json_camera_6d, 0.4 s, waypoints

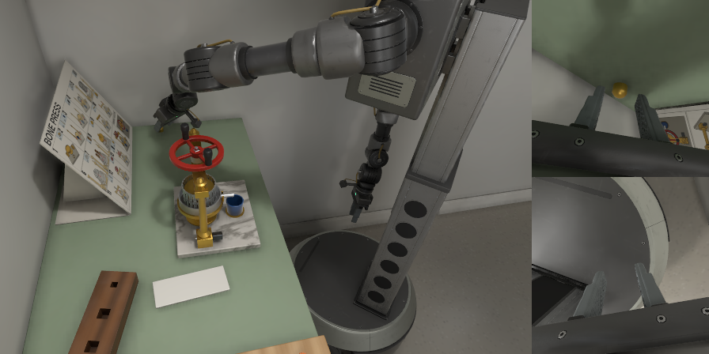R 362 162 1621, -20 85 50, 0 -51 86, 40. L -353 -179 1347, -51 36 78, -59 51 -63, 42. Base. Camera 1572, 6 -75 -66
{"right": {"position": [0.362, 0.162, 1.621], "rotation": [-0.980, -0.173, -0.098, 0.003, -0.506, 0.863], "gripper": 0.040}, "left": {"position": [-0.353, -0.179, 1.347], "rotation": [0.625, 0.779, 0.052, -0.586, 0.513, -0.627], "gripper": 0.042}, "base": [0.000, 0.000, 0.000]}

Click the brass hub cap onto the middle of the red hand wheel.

{"right": {"position": [0.362, 0.162, 1.621], "rotation": [-0.980, -0.173, -0.098, 0.003, -0.506, 0.863], "gripper": 0.040}, "left": {"position": [-0.363, -0.174, 1.361], "rotation": [0.618, 0.784, 0.060, -0.585, 0.510, -0.631], "gripper": 0.042}, "base": [0.000, 0.000, 0.000]}
